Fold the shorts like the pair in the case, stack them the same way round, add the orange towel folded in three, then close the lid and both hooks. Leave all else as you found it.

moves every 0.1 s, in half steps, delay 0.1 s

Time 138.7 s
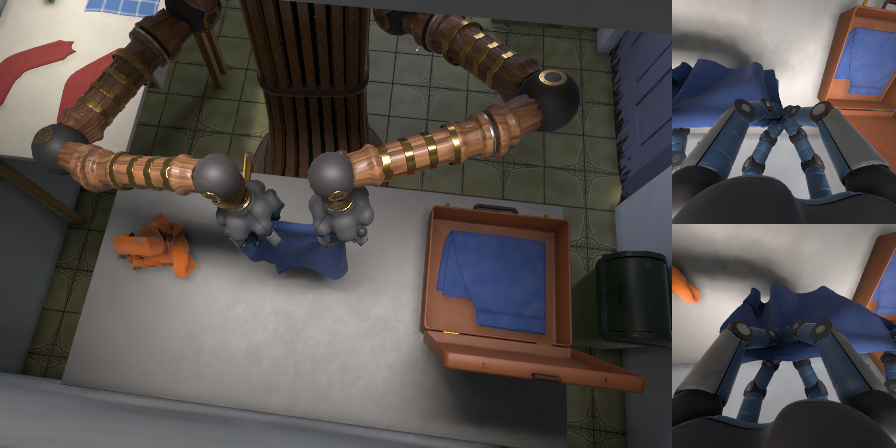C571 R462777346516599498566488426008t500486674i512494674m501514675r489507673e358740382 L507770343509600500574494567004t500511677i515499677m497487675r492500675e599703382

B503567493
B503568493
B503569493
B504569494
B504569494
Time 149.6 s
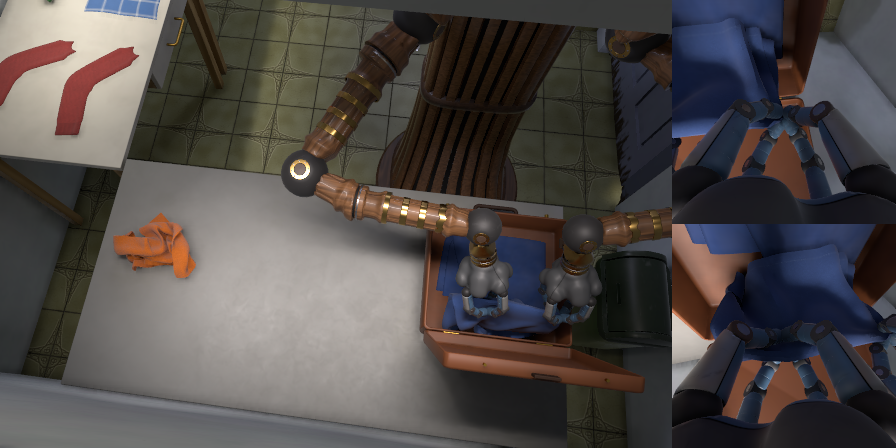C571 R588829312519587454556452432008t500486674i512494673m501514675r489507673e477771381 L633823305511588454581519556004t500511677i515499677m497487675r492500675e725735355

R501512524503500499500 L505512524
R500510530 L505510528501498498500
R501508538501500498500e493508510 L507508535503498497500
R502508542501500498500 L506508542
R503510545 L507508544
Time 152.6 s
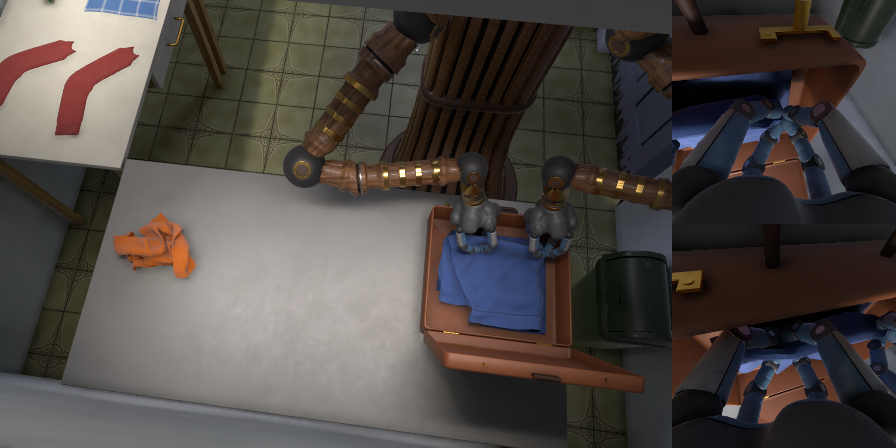C571 R595854360522587456554451431008t500486674i512494673m501514675r489507673e475795396 L639848354514589457581515557004t500511677i515499677m497487675r492500675e724756356

R498500504 L501500503
R498504504503498499500 L503504503501498498500
R499510506e496494498 L503510503503498499500
R499514506504498500500e498496499 L503514503505500498500
R500516504e499500502 L503516503
R498514504503498499500 L503516503503498499500
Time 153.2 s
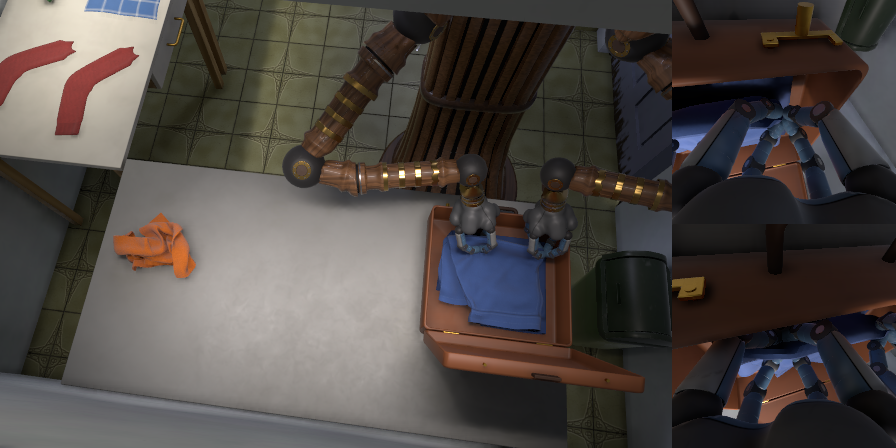C571 R595856360523588459555453431008t500486674i512494673m501514675r489507673e475795396 L639851354515590459581513558004t500511677i515499677m497487675r492500675e724758356

R498512506503498499500i479504485m499476483r522496485 L503514503503498499500t500481487m503525483r525500481
R498506504t500504496i490504492m499487490r510496492 Lt500491493i483501488m503514490r513500489
R498502504502500501500t500486502i512504502m499510500r487496502 Lt500512501i505500498m503493500r490500500
Rt500478504i526504505m499526504r470496506 Lt500522503i521499503m503477504r478500503
Rt500473505i531506506m500529505r469496507 L501500503t500518502i524499504m503475505r474499504
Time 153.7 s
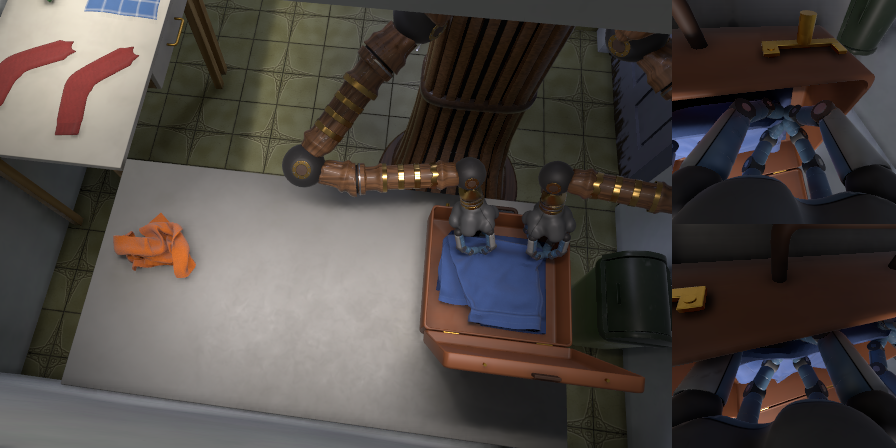C571 R595858361523589460555454430013t500483674i514494673m500516674r487506672e475795397 L640853354515591461580512558007t500513676i515501675m497486674r491501674e724759356

Rt500482503i526505504r477495504 Lt500515501i520499503m501480504r479500504
Rt500484503i510502501m500508501r491497501 Li508500501m500492501
Rt500485503i501500500m500501500r498498500 Li501500500m500499500r495500501
Rt500485504
Rt500485505i498500500r501500500
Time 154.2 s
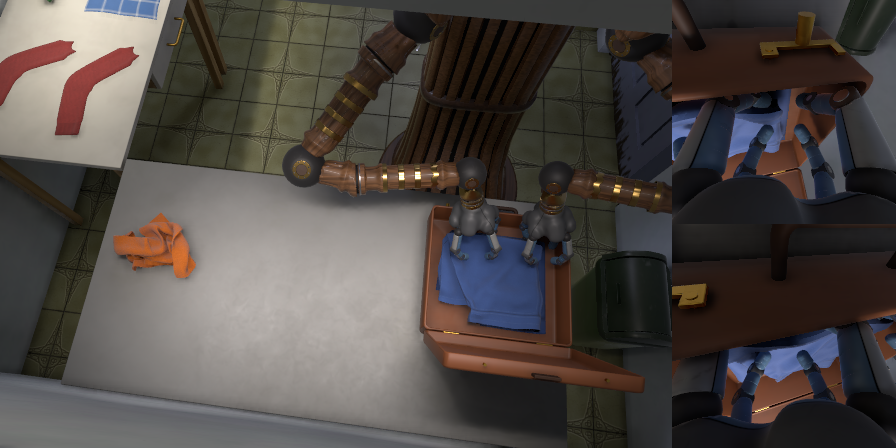C571 R595858361523589460555454430062t500461676i544500679m500543679r456500679e475795396 L640853354516591461580511559055t500537679i537500679m500463679r463500679e724759356

Rt500494503i497500499m500496499r504500499
Rt500499501i492500497m500492497r508500497
Rt500502501i490500497m500490497r510500497
Ri494500498m500494498r506500498
Rt500498502i499500500m500499500r501500500
Rt500497502i501500501m500501501r499500501
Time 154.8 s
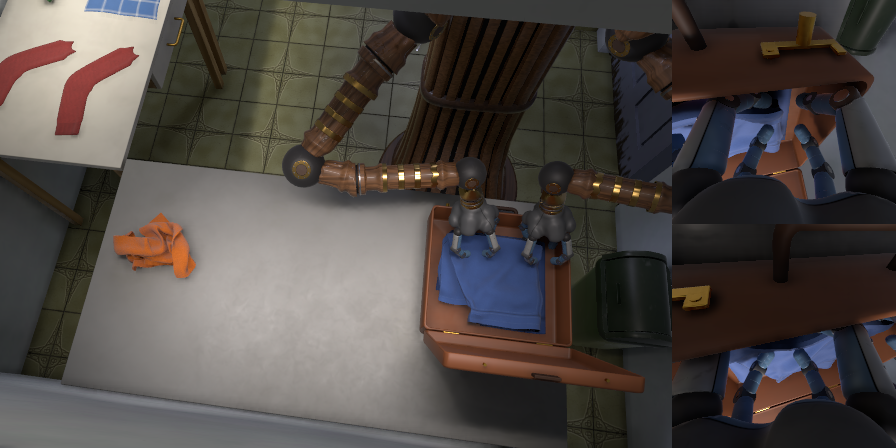C571 R594858361523589461555455430049t500466676i536500677m500535677r465500677e475795396 L640853354516591461580511558055t500537679i537500679m500463679r463500679e724759356

Ri502500501m500502501r498500501
Rt500496502i502500501m500502501r498500501
Rm500502501r498500501
Rt500495502i502500501
R502502501m500502501r498500501
R502496501 L499494502
R502492501 L499488502e500484496
R499486502t500496502 L499482502503500499500e498480495
R499480502501500498500 L499478502
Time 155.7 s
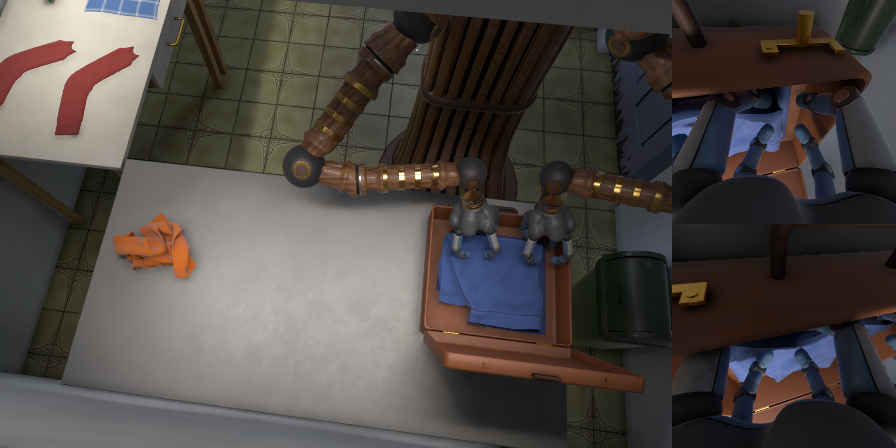C571 R595857361523589461555455430055t500463677i539500678m500538678r462500678e475794396 L640852354516591461580512558055t500537679i537500679m500463679r463500679e724758356

R499474502503500499500 L501474503
R501472503 L501472503502500501500
R501468503 L499470502503500499500
R501466503503500499500i501500500 L499468502503500499500
R499464502504498500500 L499464502503500499500
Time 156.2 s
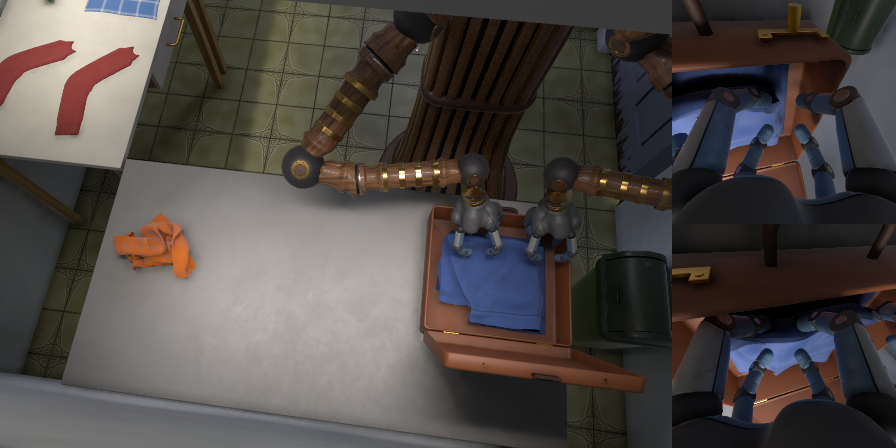C571 R595849361524589462555455429058t500460679i539500678m500538678r462500678e475791394 L640844355516592463580509559055t500537679i537500679m500463679r463500679e725752356

R499464502504498500500 L499462502504500500500
R500462504506500502500t500497500i503500501m500504501r496500501e505476478 L498462504506500501500
R499460506506500502500m500505501r495500501e506472476 L499460506506498502500e509470504
R499460506506500501500 L499460506506498502500
R499460508508500501500m500502500r498500500 L499462508508500501500
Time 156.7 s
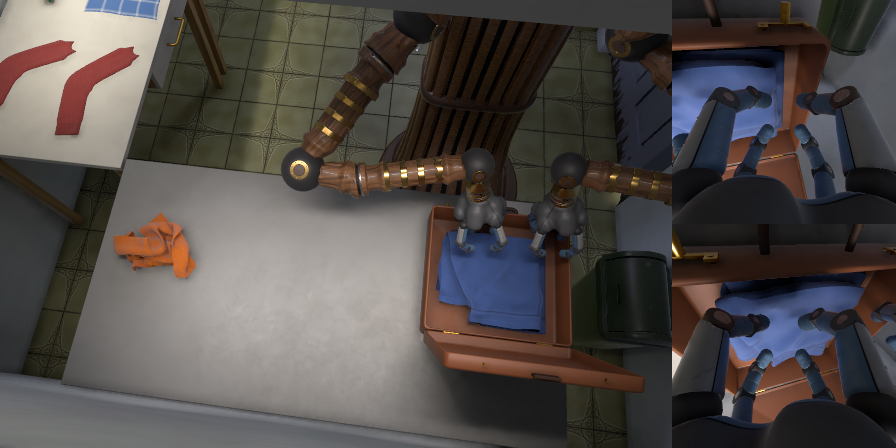C571 R595840362523591466556459428063t500458679i541500679m500541679r459500679e475786390 L640835355516593467580508559055t500537679i537500679m500463679r463500679e727746356

R498462510507498503500 L498462510508500501500
R497464512507498503500 L497464512508500501500
R497466512506500501500 L497466512506500501500
R499468513506500501500 L497468512506500502500
R498472510506500502500 L497472512506500502500
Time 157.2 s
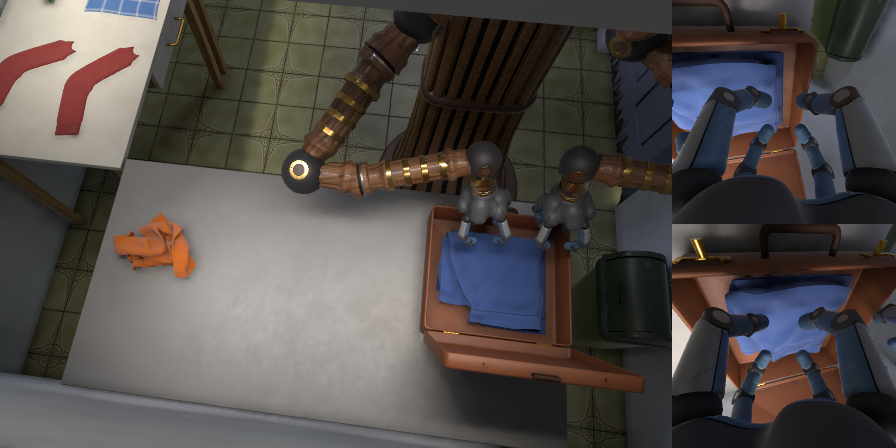C571 R594829364522594473556465425065t500457679i542500679m500543679r457500679e476781386 L639824358514596474580504560055t500537679i537500679m500463679r463500679e730740358

R498476510504500502500 L498476510504500500500
R498480510504500502500 L497480507
R499484508 L497484507502498501500
R500492504502500501500 L499490506
L501496503502500501500
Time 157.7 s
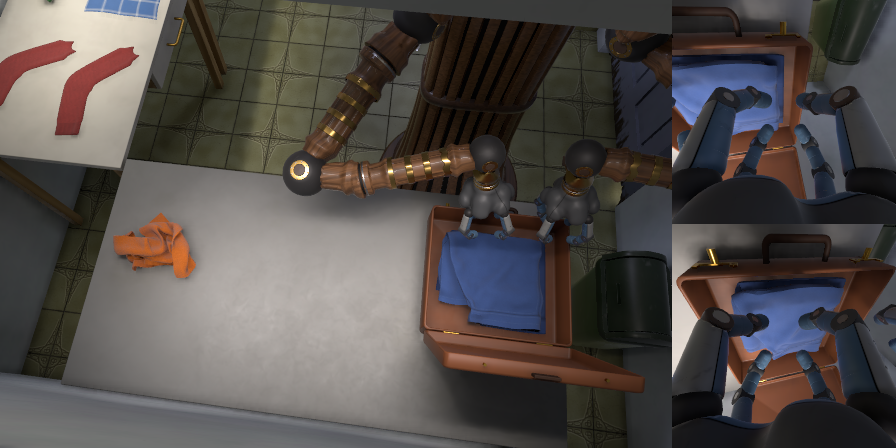C571 R594824366521595476557468424065t500457679i542500679m500543679r457500679e477778384 L639819360513596477580503560055t500537679i537500679m500463679r463500679e730738358

R499498502
hold
hold
hold
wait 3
B500498500
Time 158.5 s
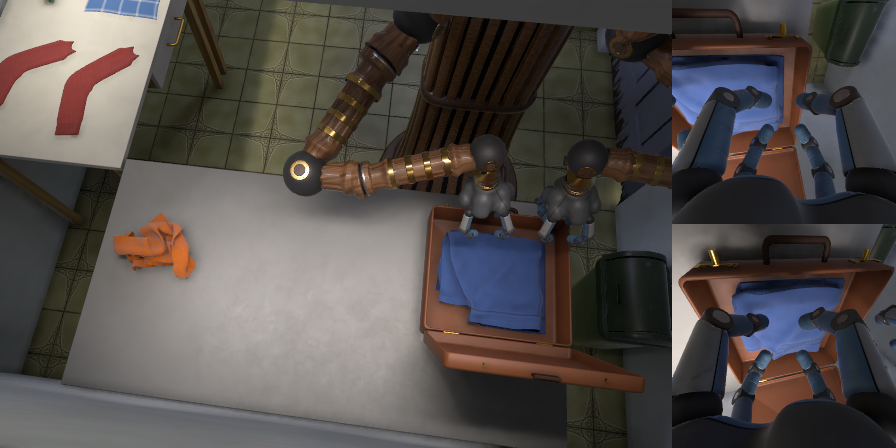C571 R594824367521595477557469424065t500457679i542500679m500543679r457500679e477778384 L639819360513597478580503560055t500537679i537500679m500463679r463500679e731738359

B500494500
B500488500
B500481499
B500475499
B500469499
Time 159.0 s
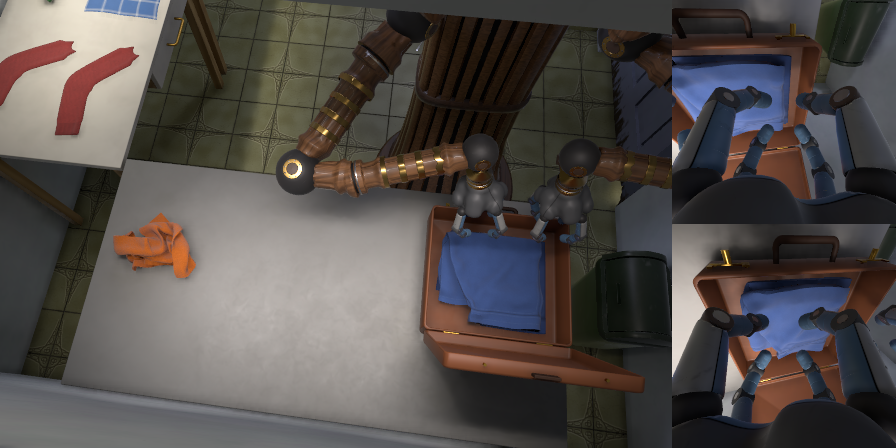C571 R586824368521595477557469424065t500457679i542500679m500543679r457500679e469778385 L631819361513597478580503560055t500537679i537500679m500463679r463500679e723738359

L497498503 B499463499
B499457499
B500452499
B500448499
B499443499
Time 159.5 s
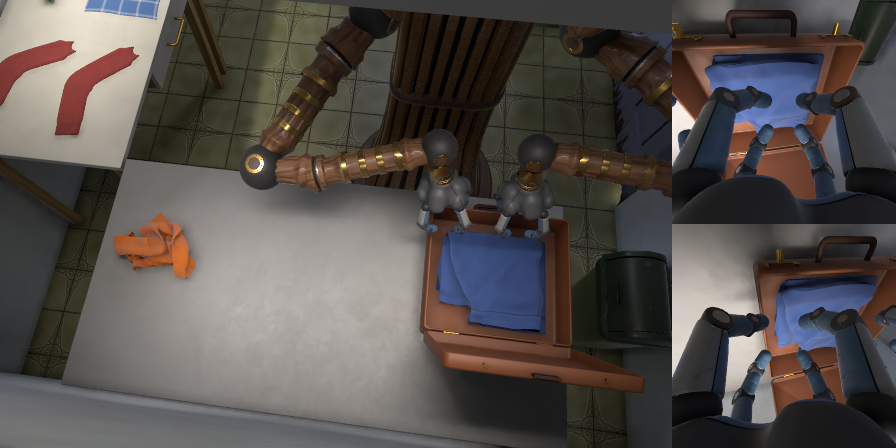C571 R561824371521595477557469424065t500457679i542500679m500543679r457500679e445778389 L606819364513597478580503560055t500537679i537500679m500463679r463500679e698738362

B499439498
B499436498
B500434498
B500431498
B499429498
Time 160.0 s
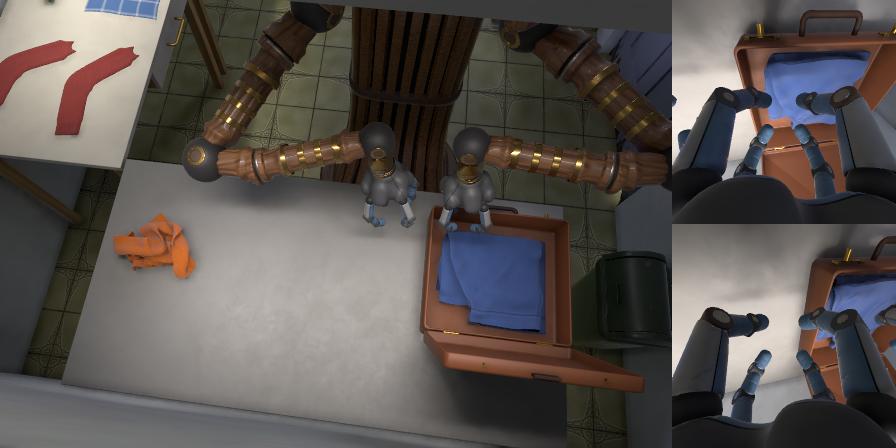C571 R529824376521595477556469423065t500457679i542500679m500543679r457500679e417778393 L574818369513597478580503559055t500537679i537500679m500463679r463500679e670738366

B499428499
B499428498
R498498504 B499428498
B499428498
B500429498
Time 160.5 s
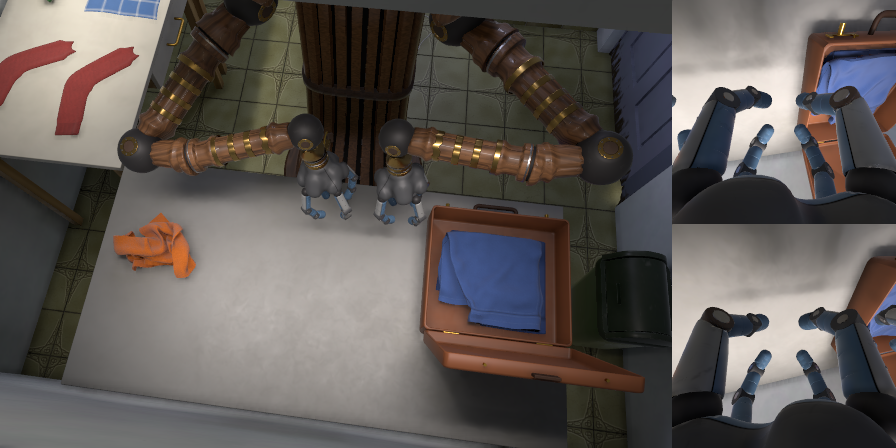C571 R485824383520595476556469423065t500457679i542500679m500543679r457500679e369778402 L530818375513597478581503559055t500537679i537500679m500463679r463500679e622738372

B500432498
B499434499
B499437499
B499440498
B500444498
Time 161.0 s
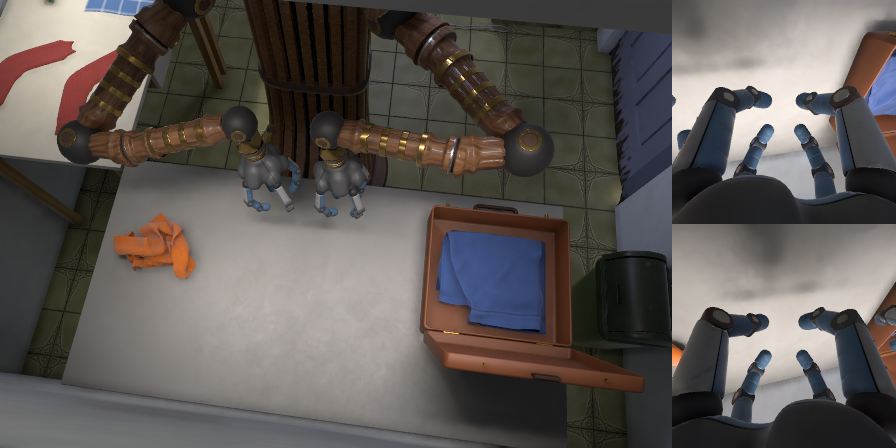C571 R449824388520595476555469423065t500457679i542500679m500543679r457500679e334778408 L494818381513597478581503558055t500537679i537500679m500463679r463500679e586738377

B500449499
B500454499
B499459499
B499464499
B500470499
